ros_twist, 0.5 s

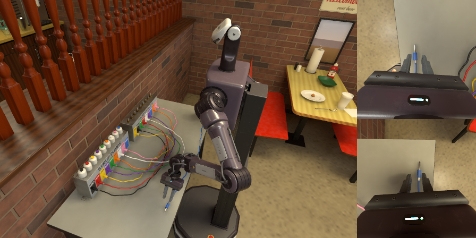R 216 -502 853, 6 -42 -91, -99 -14 0, 27. L 192 364 853, 6 42 -91, 99 -15 0, 27. Base. Camera -48 1010 1878, 24 -76 -60, -94 -34 5

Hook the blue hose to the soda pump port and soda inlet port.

right_twist: {linear: {x: -0.014, y: -0.013, z: -0.023}, angular: {x: 0.01, y: 0.00, z: -0.21}}
right_gripper: {position: 0.027}
left_twist: {linear: {x: -0.014, y: 0.008, z: -0.022}, angular: {x: -0.01, y: 0.00, z: 0.21}}
left_gripper: {position: 0.027}
cmd_vel: {linear: {x: 0.000, y: 0.000}, angular: {z: 0.000}}
